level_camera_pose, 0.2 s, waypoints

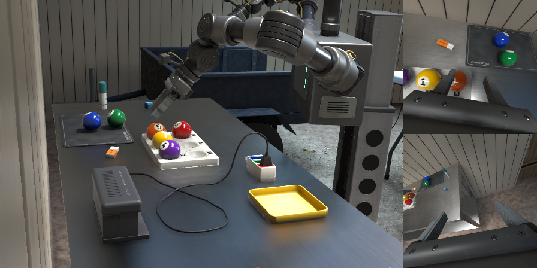R 74 238 2068, -71 61 -36, -32 17 93, 110. L -118 379 1365, -63 77 -10, -16 0 99, 65. Base. Camera 470, 1 31 95, 100 -3 0
R519560767429561464468517593110 L470595591437577490484500599065 B500500500

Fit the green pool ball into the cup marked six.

R518560767 L462590600434575496493500600065
